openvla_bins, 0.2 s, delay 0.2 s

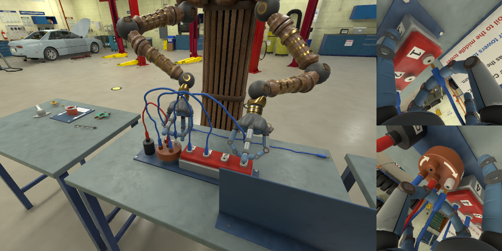R -63 52 818, -19 97 -12, 94 15 -30, 10, tips 0 -15 162, 115 0 177, 1 14 161, -127 0 173. L 221 130 670, -24 97 -11, 92 19 -35, 10, tips 0 15 161, 116 0 177, 1 -15 161, -116 0 177. Base. Camera 592, -2 -86 -51

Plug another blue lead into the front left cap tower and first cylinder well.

128 132 129 124 129 132 0 128 128 128 128 128 128 128 128 128 128 128 128 128 131 131 127 128 130 0 128 128 128 128 128 128 128 128 128 128 128 128 128 128 128
